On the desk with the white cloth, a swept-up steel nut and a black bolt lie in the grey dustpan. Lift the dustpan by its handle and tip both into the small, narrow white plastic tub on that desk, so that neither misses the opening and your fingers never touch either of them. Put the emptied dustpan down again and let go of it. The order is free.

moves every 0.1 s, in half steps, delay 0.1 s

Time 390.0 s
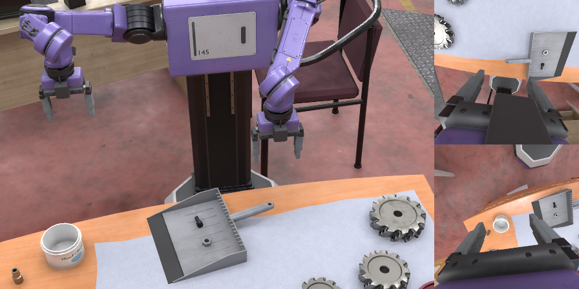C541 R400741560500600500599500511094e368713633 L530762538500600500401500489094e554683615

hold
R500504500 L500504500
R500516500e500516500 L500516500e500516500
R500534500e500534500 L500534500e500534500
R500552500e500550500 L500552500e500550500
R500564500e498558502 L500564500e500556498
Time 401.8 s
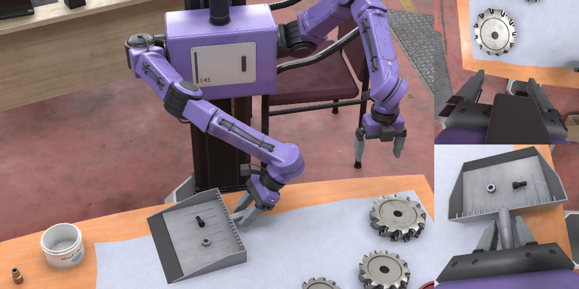C541 R506819539441578481468500595040e469755592 L598779556500600500401500489094e590700636

R494514497
R496508497
R498504500
hold
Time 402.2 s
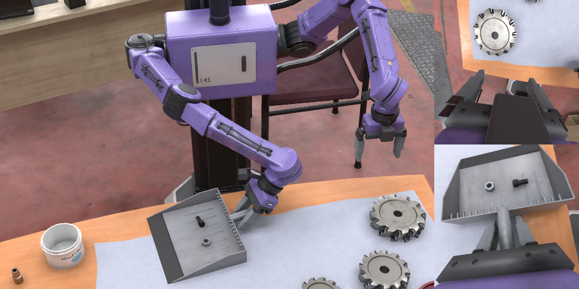C541 R505822538441579481468500595040e468757592 L598779556500600500401500489094e590700636

hold
R500498500500500500495
hold
hold
R500500502500500500495
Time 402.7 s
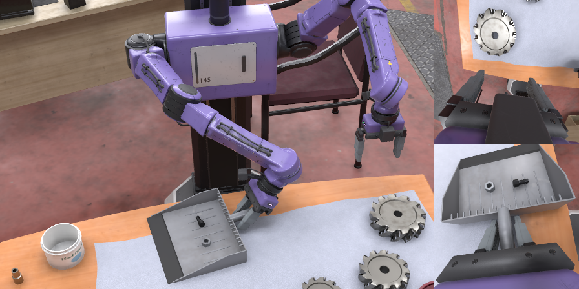C541 R505822538441579481468500595035e468757592 L598779556500600500401500489094e590700636

hold
R500500500500500500495
hold
R500500500500500500495
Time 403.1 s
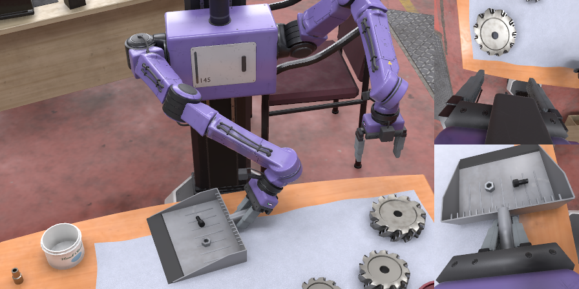C541 R505822538441579480468500595027e468757592 L598779556500600500401500489094e590700636

hold
R500500500498500500495
hold
hold
hold
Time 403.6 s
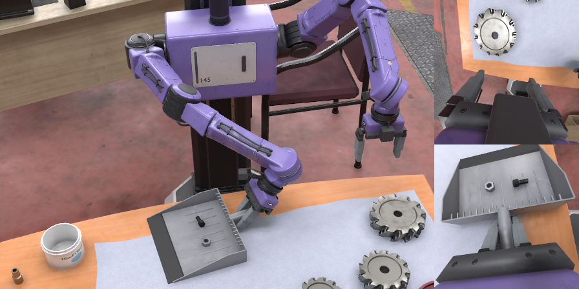C541 R505822538441578480468500595026e468757592 L598779556500600500401500489094e590700636

R498500500500500500490
R498500500500500502500
R498496500499500504500
R498492500497500508500
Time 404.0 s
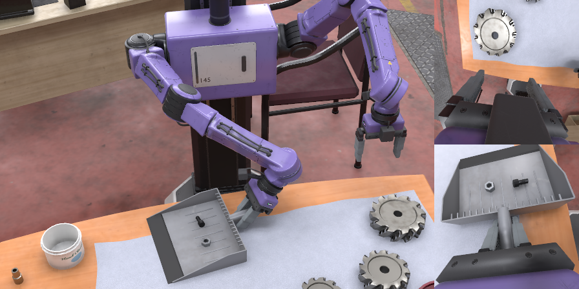C541 R505822538441578480468500595026e468757592 L598779556500600500401500489094e590700636

R498484500494500513500
R498476500493500519500
R496464499493500521500
R496456499493500519500
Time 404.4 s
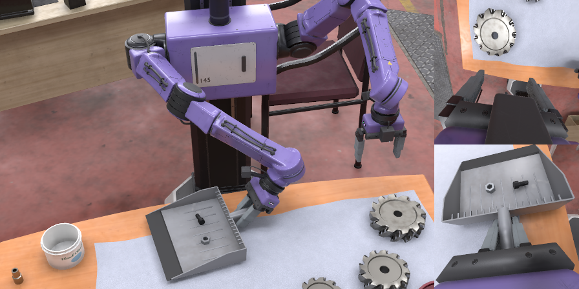C541 R504819538435573479469500595026e471757593 L598779556500600500401500489094e590700636

R498446500494500515500
R498442500496500512500
R498450502497500508500
R498464502497500506500
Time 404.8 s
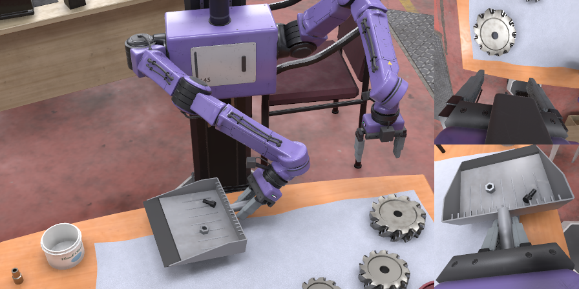C541 R504810538430567477468500595026e475753596 L598779556500600500401500489094e590700636

R498480502
R498490500499500504500
hold
R500498502499500504500
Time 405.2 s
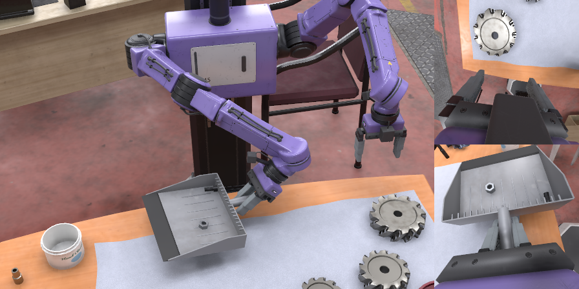C541 R504807538429566476469500595026e475751596 L598779556500600500401500489094e590700636

R500498502
hold
hold
R492494499497498504500
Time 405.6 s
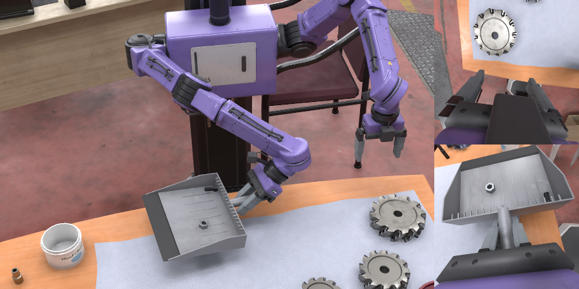C541 R504807538429566476469500595026e475751596 L598779556500600500401500489094e590700636

R484488498496498501500
R469476492492496499500
R453468490488496496500
R432458483484492496500
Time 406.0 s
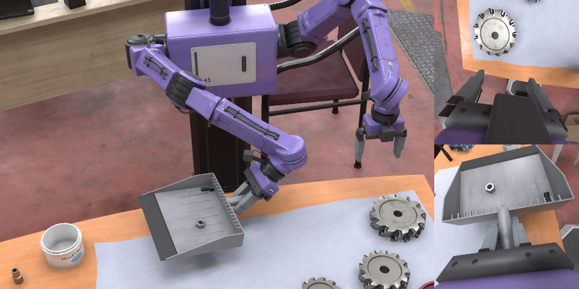C541 R501805537430566473467503594026e471748594 L598780556500600500401500489094e590700636

R416452481481490493500
R402448477477490491500
R394448476475490489500
R389452473475488489500
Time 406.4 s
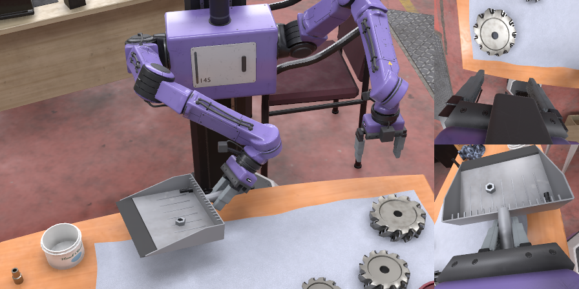C541 R486797533436566460461517590026e451737588 L598779556500600500401500489094e590700636

R387452473476488487500
R387454473476488487500
R390456475476490487500
R404460477479492489500
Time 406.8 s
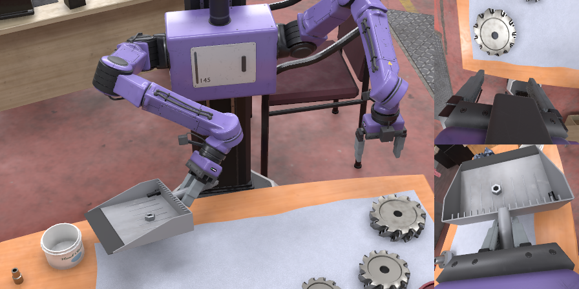C541 R466789528447564445456535583026e424731589 L598779556500600500401500489094e590700636

R422466482483494492500
R445476487487496494500
R463484493490496497500
R480490497
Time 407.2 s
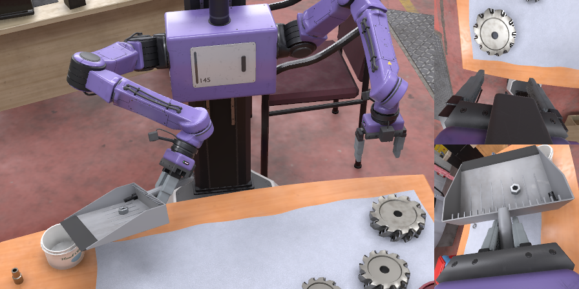C541 R453784524454562437455545577026e406730594 L598779556500600500401500489094e590700636

hold
hold
hold
R500494500500500498500
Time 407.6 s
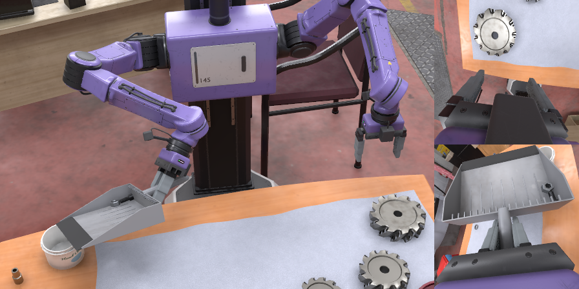C541 R451783524454561435455547576026e403731596 L598779556500600500401500489094e590700636

R496490497503500494500
R492484497506500489500
R489480494508498483500
R485474492511498477500
